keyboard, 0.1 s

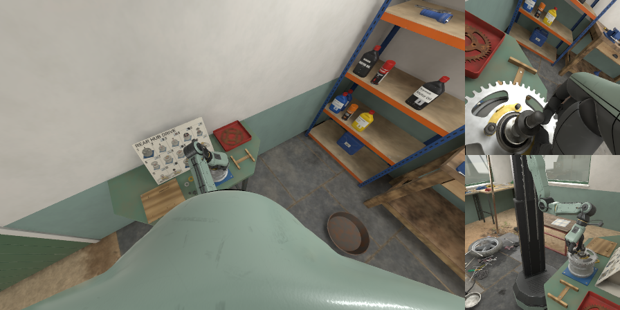R -79 846 445, -8 100 -3, 96 8 27, 2, tips 22 40 129, 25 69 131, 8 53 77, -13 51 68. Base. Head -3 58. Camera 992, 0 85 53, 100 0 0

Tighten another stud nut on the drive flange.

> d1 w1 q9 z4 middle 0 1 3 ring 0 0 2
